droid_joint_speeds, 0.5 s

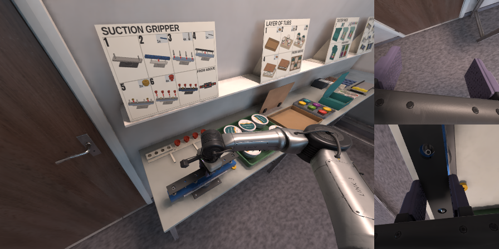R joints 89 52 -94 119 -93 86 -28, 454 -222 138, 1 0 -100, 100 8 1, 35. L joints 66 122 -41 137 -73 63 0, 294 457 370, 62 -4 -79, -34 -91 -22, 94. Torso joints 334. Base. Head -24 42. Camera 237 -34 641, 68 -30 -67, -41 -91 0

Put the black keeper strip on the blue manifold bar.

[-0.01, -0.01, -0.05, -0.01, -0.03, -0.05, 0.00, 1.00, 0.00, 0.00, 0.02, -0.01, 0.01, 0.01, 0.00, 0.00, -0.004, 0.000, 0.000, 0.000, 0.00, 0.00]
